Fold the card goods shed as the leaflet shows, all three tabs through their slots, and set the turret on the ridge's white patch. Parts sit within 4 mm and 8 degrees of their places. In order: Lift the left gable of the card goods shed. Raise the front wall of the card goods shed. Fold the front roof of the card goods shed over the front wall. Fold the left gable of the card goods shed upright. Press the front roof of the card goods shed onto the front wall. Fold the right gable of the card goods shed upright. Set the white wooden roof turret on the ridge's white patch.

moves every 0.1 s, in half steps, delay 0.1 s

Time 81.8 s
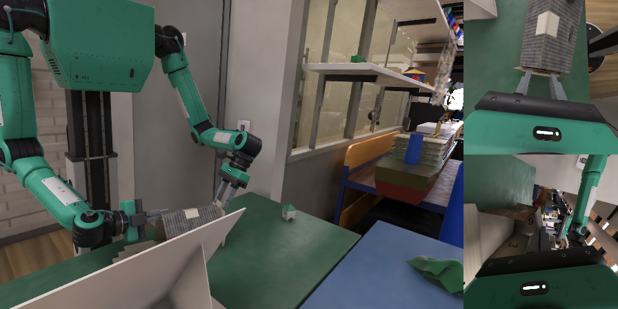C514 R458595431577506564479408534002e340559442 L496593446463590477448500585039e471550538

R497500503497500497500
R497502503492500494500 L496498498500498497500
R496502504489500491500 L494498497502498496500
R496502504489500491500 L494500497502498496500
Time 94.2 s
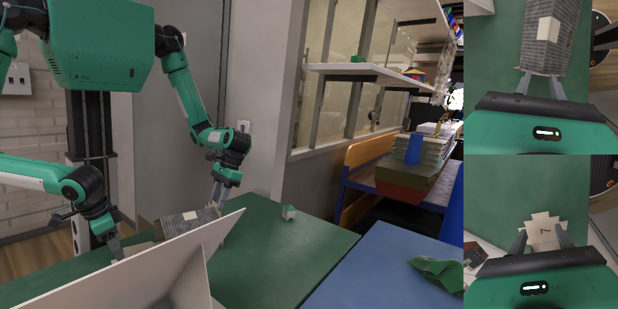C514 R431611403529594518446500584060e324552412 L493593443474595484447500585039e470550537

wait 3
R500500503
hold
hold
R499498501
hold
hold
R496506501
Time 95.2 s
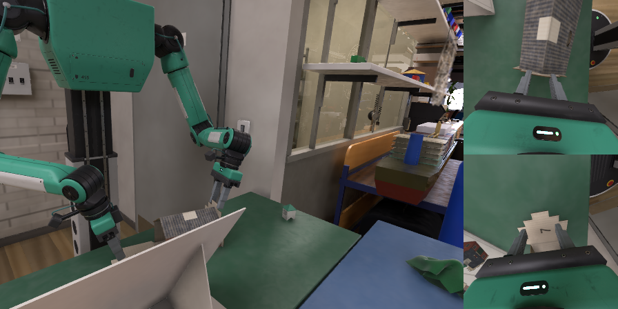C514 R431612403529594518446500584060e324552413 L493593443474595484447500585039e470550537

R494516500
R492526500
R492532500500502500500
R493530501
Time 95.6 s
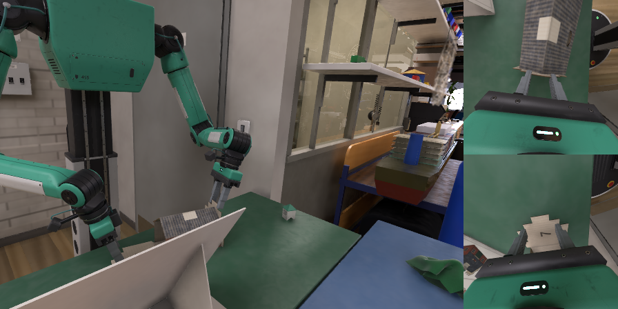C514 R431615403529594518446500584060e323552413 L493593443474595484447500585039e470550537

R496524501
R499516501
R500510500
hold
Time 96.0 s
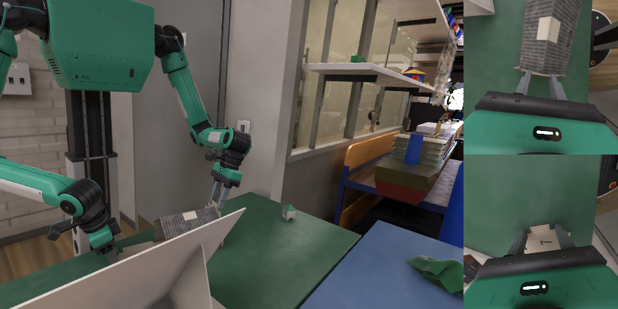C514 R430621403529594518447500585060e324553414 L493593443474595484447500585039e470550537

hold
R499504501500500500474
hold
hold
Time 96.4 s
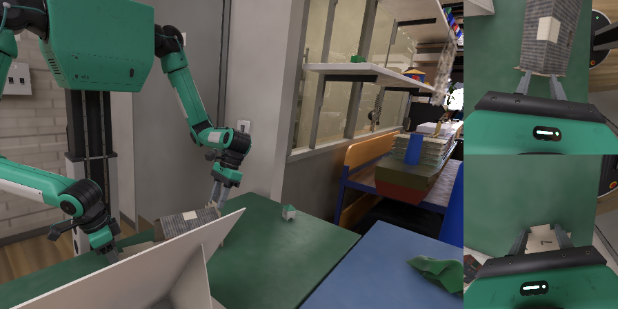C514 R430621403529594518447500585058e324553414 L493593444474595484447500585039e470550537

hold
R499500501e505504506
R500490503
R503468503
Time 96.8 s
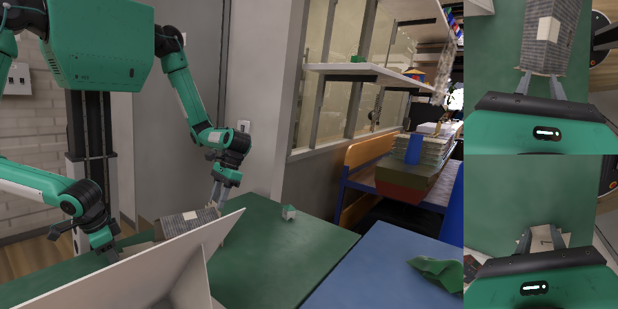C514 R430621403529594518447500585039e324553414 L493593443474595484447500585039e470550537

R508440506
R517426512
R528424518e521502496
R537428525e537506501
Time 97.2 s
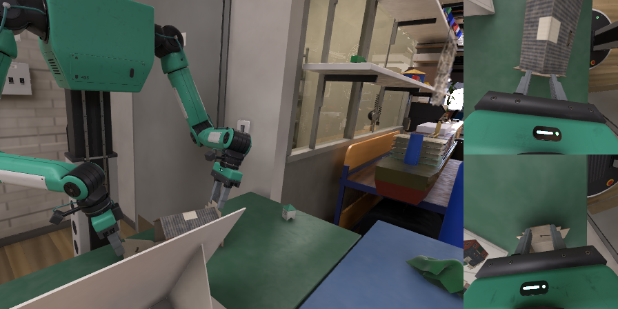C514 R432608405529594518447500585040e324552413 L493593444474595484447500585039e470550537

R547434530e545506502
R554444534e555506503
R560454537e562508508
R557466537e560506512
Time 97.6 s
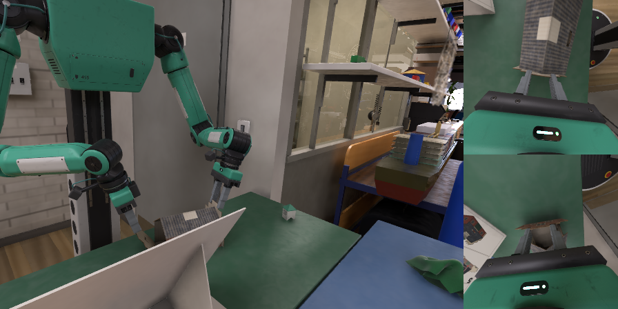C514 R442595411529594518447500585040e332554413 L493593444474595484447500585039e470550537

R548478531e549504512
R537488525e539502510
R529494519e531500498
R525496518e525494485
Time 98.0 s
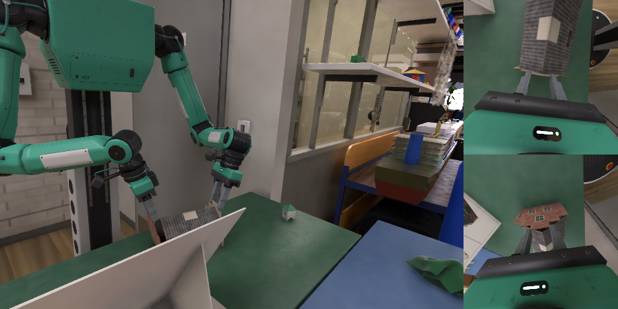C514 R452590417529594518447500585040e343555415 L493593444474595484447500585039e470550537

R522498515e522492482
R518500513e519494488
R512500510
R507500507
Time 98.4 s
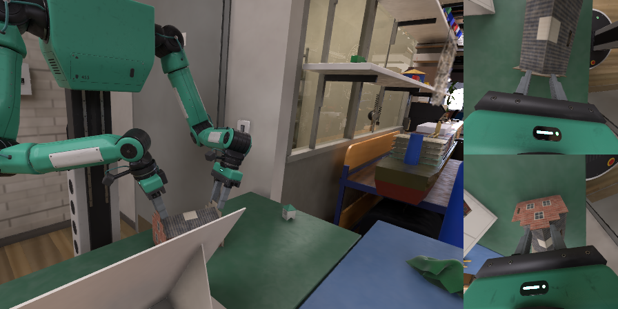C514 R457590420529594518447500585039e348553412 L493593444474595484447500585039e470550537

hold
hold
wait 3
R500500503501500499523 L497498500500500500523
hold
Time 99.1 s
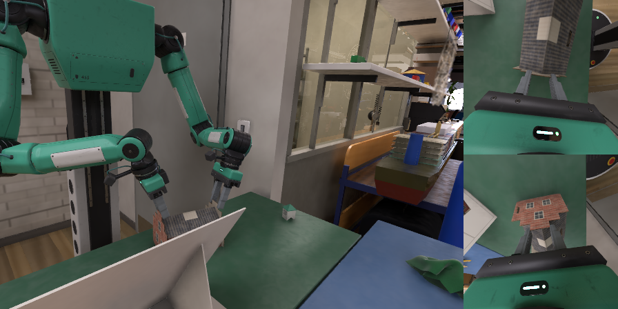C514 R457590420529594518447500585039e349553412 L493593444474595484447500585039e470550537

R499500501500500500500
hold
R496496498 L501496504500498500500
R492492497 L511490509499494499500
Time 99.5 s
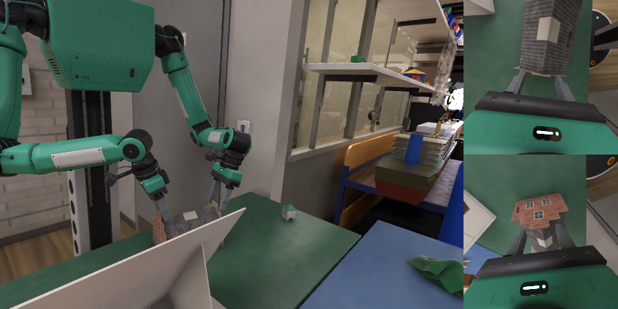C514 R457590420529594518447500585062e349553412 L493593444474595484447500585062e470550537

R483486494 L523482516497486500500
R472478491 L539478524499478501500
R459470489 L550482530499472501503
R449464490 L555490533499468501500e497500517
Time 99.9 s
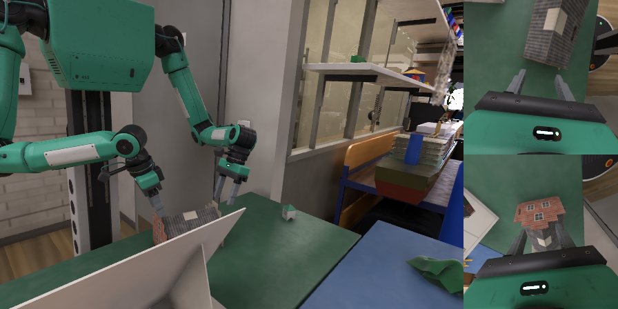C514 R453586419529594518447500585062e346553411 L500590447476595480437500577063e471550540

R445464494 L557500534497466500500
R443466498 L560504535497464500500
R453474500e465498497 L560502535497464500500
R470482500e477500502 L560502535499464501500
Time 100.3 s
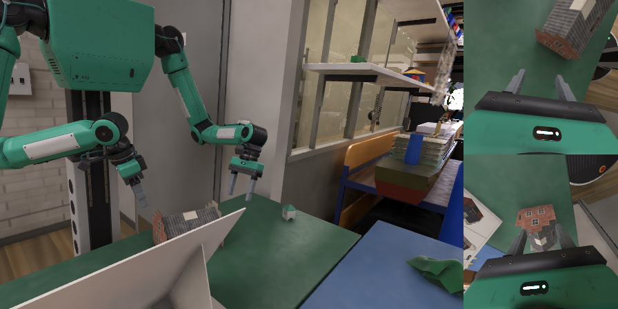C514 R441579417529594518447500585062e336552408 L513590455482594472419501558065e470550544

R482490501 L560504535499464501503
L560504535497464500500
L562506535497464500500
L565510538499464501500e499502499
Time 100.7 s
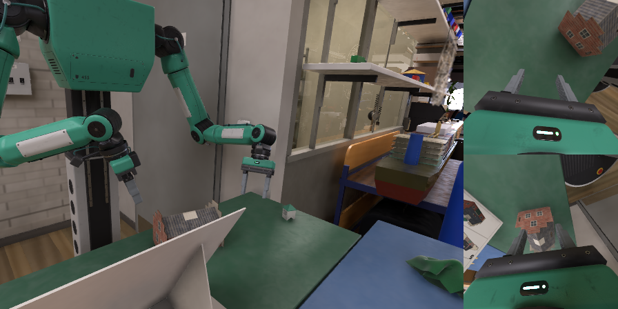C514 R439578417529594518447500585062e332552408 L526591462489594467406501534068e469549548

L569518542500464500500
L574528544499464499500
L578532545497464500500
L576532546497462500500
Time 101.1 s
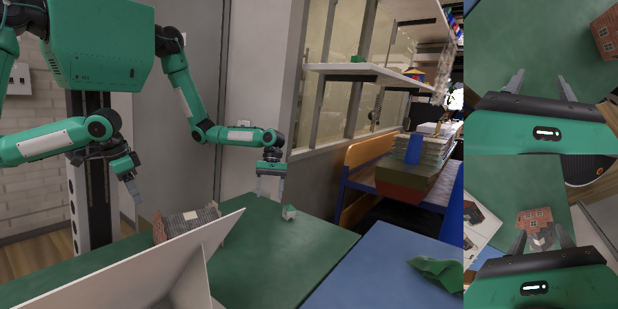C514 R439578417529594518447500585062e333552408 L540595470497593464401501511068e470549548

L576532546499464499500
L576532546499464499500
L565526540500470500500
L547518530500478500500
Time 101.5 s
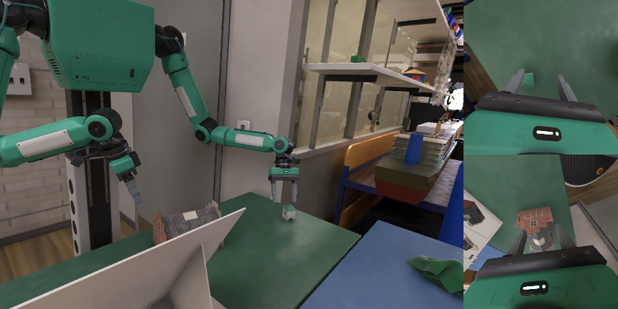C514 R439578417529594518447500585062e333552408 L559604481507593463402500481068e473548546

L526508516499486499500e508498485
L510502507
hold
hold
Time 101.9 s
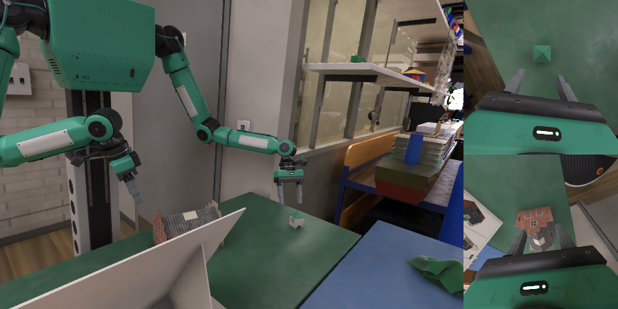C514 R439578417529594518447500585062e333552408 L565606484511592463404500472068e475547544

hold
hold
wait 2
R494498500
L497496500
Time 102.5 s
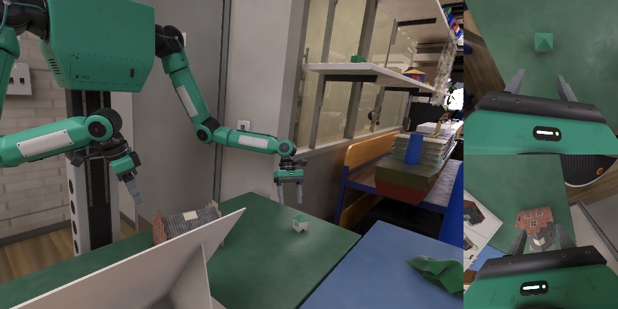C514 R439578417529594518447500585062e333552408 L564606484511592463404500473068e475547544

hold
hold
hold
L502496490500498500500
L506496478500494500500
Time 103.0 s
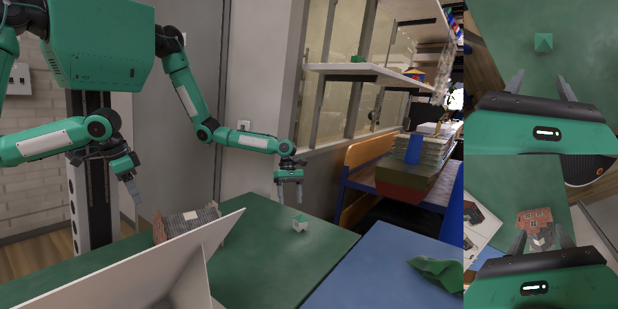C514 R438577417529594518447500585062e332552408 L565606484511592463404500472068e475547544

L513494458500488500500
L519494441499484499500
L524492431499482499500
L523492434499482499500
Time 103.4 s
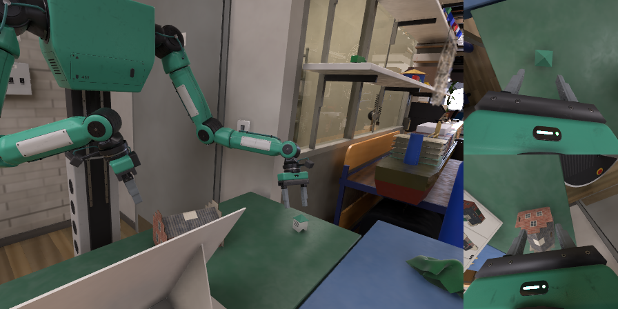C514 R438578417529594518447500585062e332552408 L568605474514592464407500463068e477547537

L517492451499488499500
L509494472499492499500
L502494487
hold
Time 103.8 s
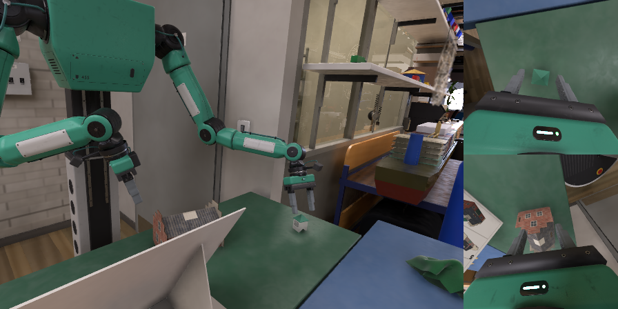C514 R438578417529594518447500585062e332552408 L572605465518592464410500455068e480545528

hold
L499498501
hold
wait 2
L499506501
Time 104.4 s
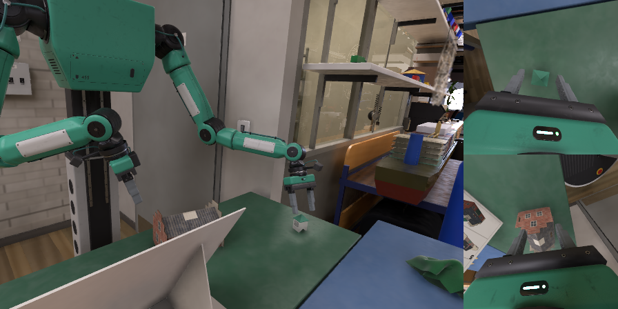C514 R438578417529594518447500585062e332552408 L572604464518592464410500455068e480545527

L499518499500500500497
L499528499500502500500
L499536499500502500497
L499538499
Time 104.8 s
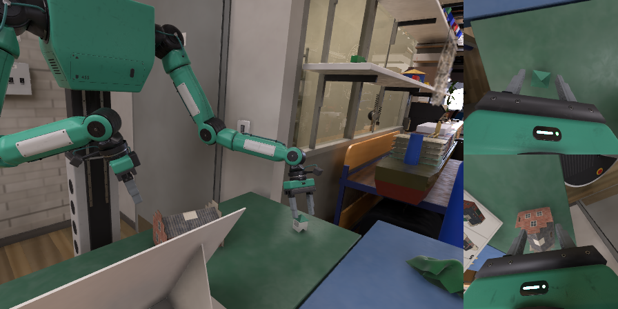C514 R438577417529594518447500585062e332552408 L572609464517592464410500456065e481545526

L497536500
L497526500
L497516500
L497506500
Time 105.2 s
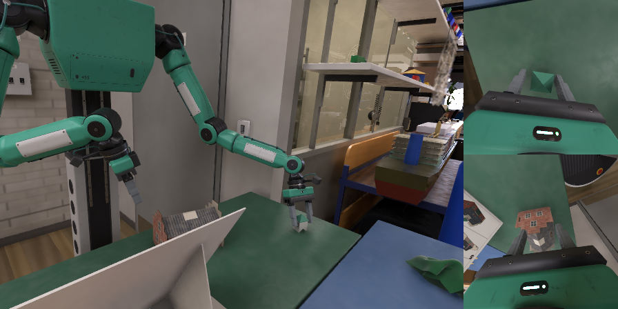C514 R438577417529594518447500585062e332552408 L572617464517592464410500456062e482544524

hold
hold
L497496500500500500475
hold
hold
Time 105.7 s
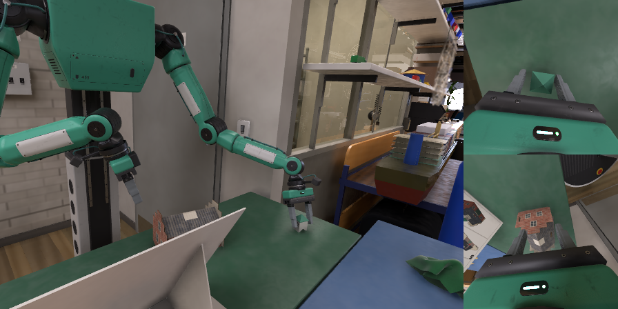C514 R438577417529594518447500585062e332552408 L572618464517592464410500456062e482544524

hold
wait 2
L497494500
L496486501
L492470500501504499500
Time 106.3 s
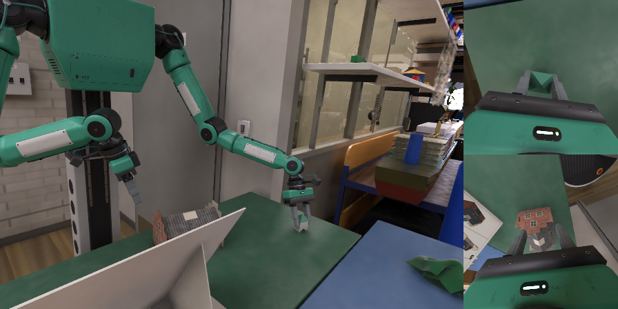C514 R438578417529594518447500585062e332552408 L572617464517592464410500456041e482544524

L483454497501510499500
L471442492503520500500
L458434487504528502500
L451432486504534502500e497504514
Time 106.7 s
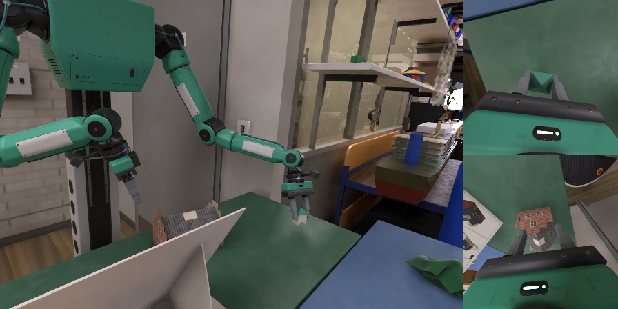C514 R438577417529594518447500585062e332552408 L569609463515592464407501463041e480546527

L448432485506536500500
L447432484507536502500
L447432484507536502500
L447432484504538502500
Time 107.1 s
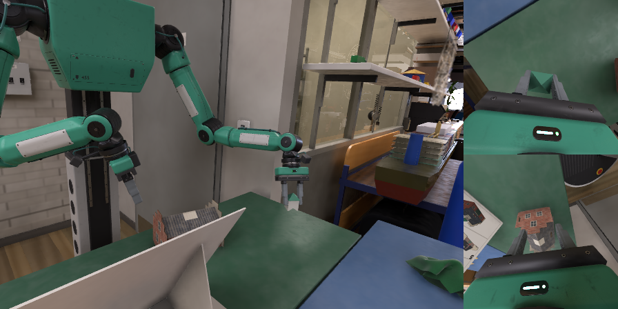C514 R438578417529594518447500585062e332552408 L558594460506594466401502488041e479546532

L447434484504538502500
L443444482504534502500
L434458479503532503500
L423474473500532503500
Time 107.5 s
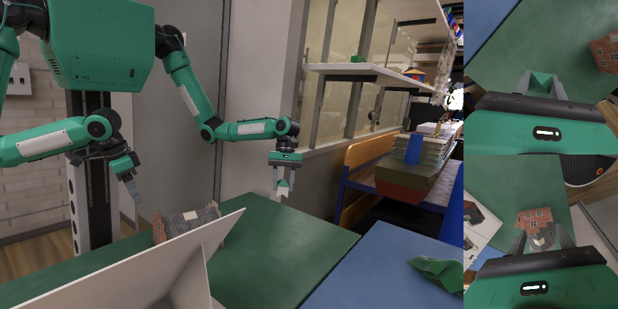C514 R438577417529594518447500585062e332552408 L547581456496595469401501515041e481545534

L415486470500530503500e479512492
L409494470500528503500
L408498469497528503500
L408498469497528503500
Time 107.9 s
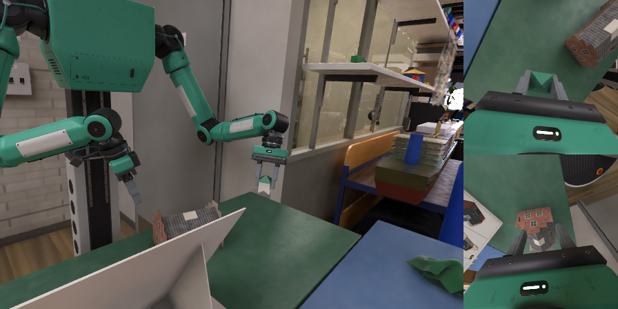C514 R438578417529594518447500585062e332552408 L532578451489595471406499535041e477547534

L409498470497528503500
L409498470497528503500
L409498470498528504500e475510482
L411498469498528504500
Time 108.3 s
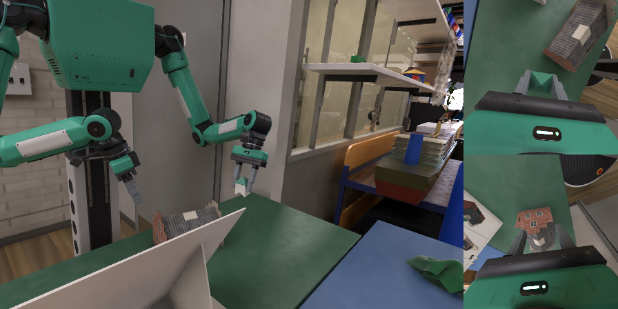C514 R438578417529594518447500585062e332552408 L510578443480594472417499556041e472550533

L409498470497526503500
L409498470497526503500
L410500471497528503500
L420506473497526503500
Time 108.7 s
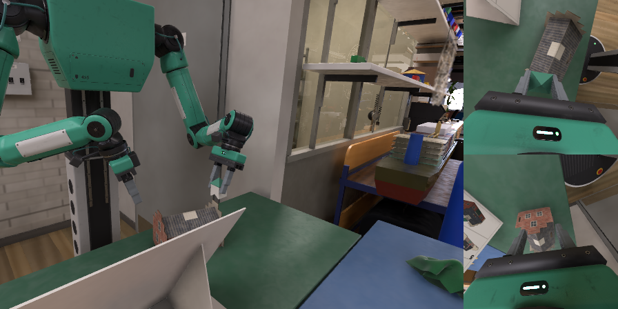C514 R438578417529594518447500585062e332552408 L493578437474593475429498570041e467552530

L431516479499520501500e478508482
L444528484499516501500e476510486
L458538487497512503500
L472534491497508503500
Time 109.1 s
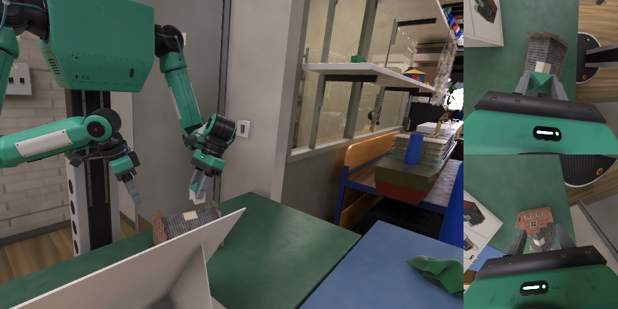C514 R438578417529594518447500585062e332552408 L475582431468592480443498582041e463553527

L482522495499504501500
L490512498499502499500
hold
hold
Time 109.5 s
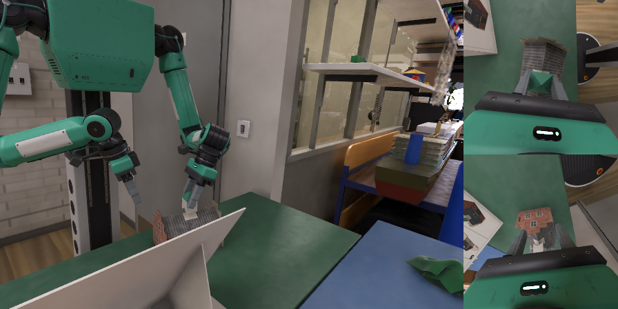C514 R438578417529594518447500585062e332552408 L471588429466592480447499584041e461554527

L499498501
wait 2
L497504503
L496510504501500501500
L497514506
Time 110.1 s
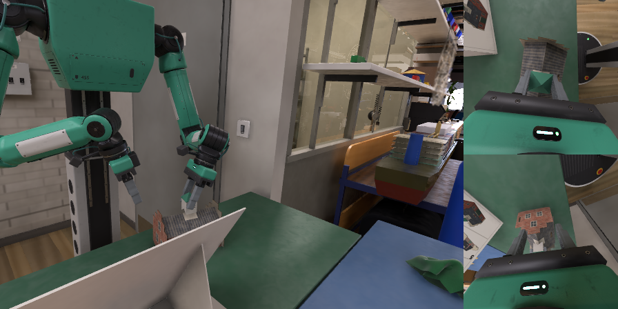C514 R438578417529594518447500585062e332552408 L471588429466592480446499584041e461554527

L498514504
L500510503
L499506501501500499525
hold
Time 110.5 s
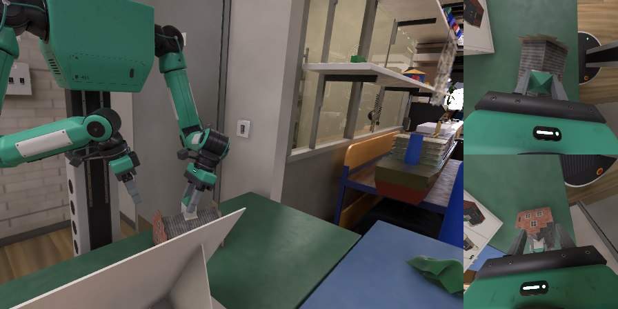C514 R438578417529594518447500585062e332552408 L471591430466592480446498584041e460554527

hold
hold
L499496501
L499488501
L499476501
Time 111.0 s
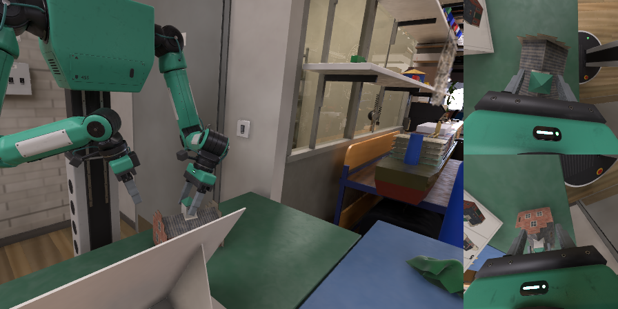C514 R438578417529594518447500585062e332552408 L470592430466592481446498584066e460554527

L500456503
L504440504
L518436513
L533442524e538486508
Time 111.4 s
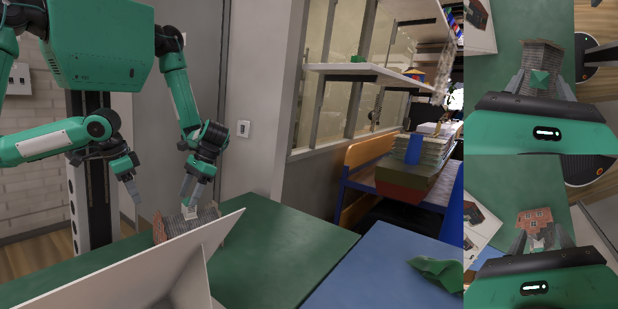C514 R438578417529594518447500585062e332552408 L471583430466592481446498584066e462554526

L551454534e573470531
L559462540e586462543
L548474534e568464538
L529484522e550472527
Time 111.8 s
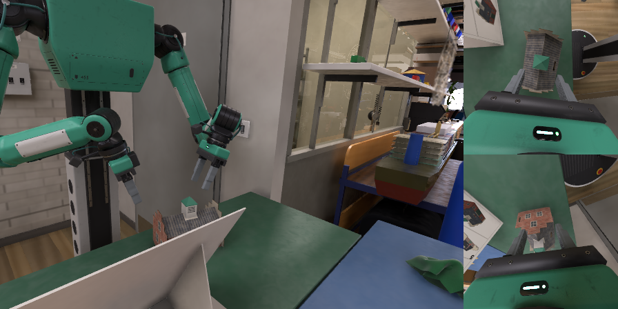C514 R438578417529594518447500585062e332552408 L481572436466592481446498584066e476548532

L512492510e529482514
hold
hold
L497498500
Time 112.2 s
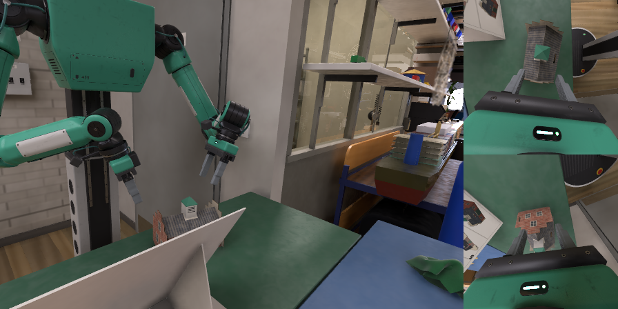C514 R438577417529594518447500585062e332552408 L485570439466592481446498584066e482544536

hold
hold
hold
hold
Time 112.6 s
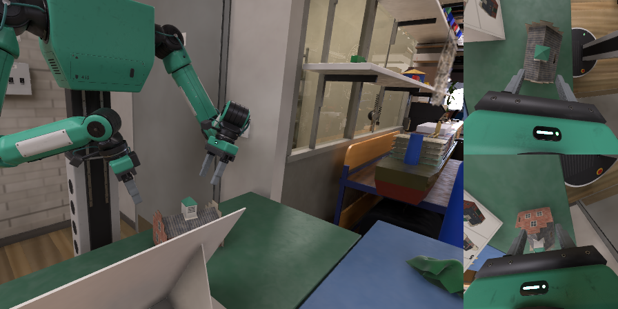C514 R438578417529594518447500585062e332552408 L485570439466592481446498584066e482544536

hold
hold
hold
hold
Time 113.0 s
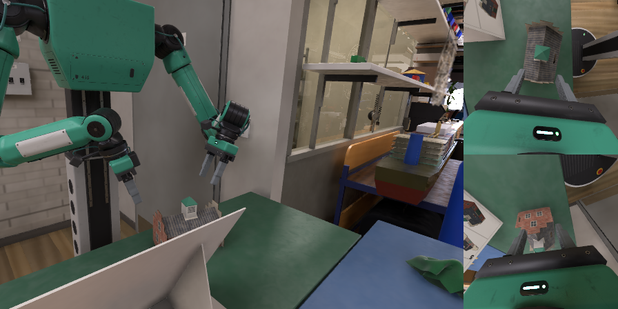C514 R438578417529594518447500585062e332552408 L485570439466592481446498584066e482544536

done
